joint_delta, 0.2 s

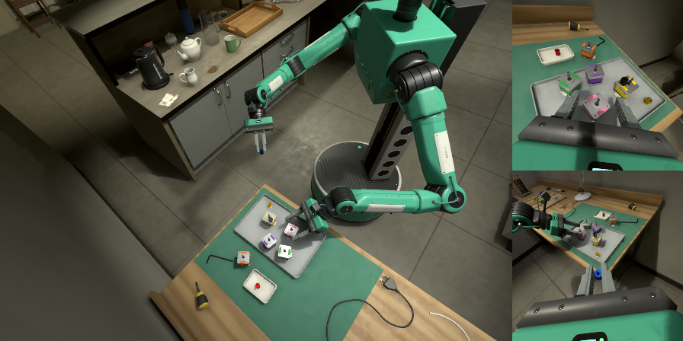R joints 64 -8 -59 66 -101 58 -34, 621 303 981, 0 83 -56, 100 0 1, 15. L joints -18 48 24 112 -140 50 15, 539 593 866, 80 15 -58, 18 -98 0, 68. Torso joints 609. Camera 608 938 1735, 4 -58 -81, -99 6 -10

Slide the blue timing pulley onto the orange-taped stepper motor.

R500500500499500500499485 L527516496501501538521503
